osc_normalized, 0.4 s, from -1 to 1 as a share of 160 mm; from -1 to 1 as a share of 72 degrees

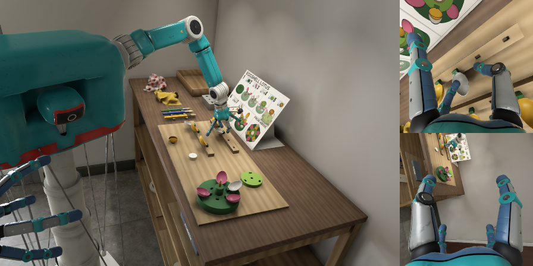R 490 -176 429, -7 97 -24, 92 15 37, 126, tips 0 -73 123, 72 0 123, 0 72 123, -72 0 123. L 126 740 81, 9 27 -96, 95 -31 0, 40, tips 0 26 123, 90 0 114, 0 -27 123, -96 0 108. Base. Camera 863 -262 769, -58 64 -51, 71 70 8

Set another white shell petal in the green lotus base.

[0.000, 0.000, 0.000, 0.000, 0.000, 0.000, -1.00, 0.000, 0.000, 0.000, 0.000, 0.000, 0.000, 0.000, 0.000, 0.000, 0.000, 0.000, 0.000, -0.125, 0.140, -0.120, 0.001, 0.000, -0.112, 0.37, 0.000, 0.000, 0.000, 0.000, 0.000, 0.000, 0.000, 0.000, 0.000, 0.000, 0.000, 0.000, 0.000, 0.000, 0.000]
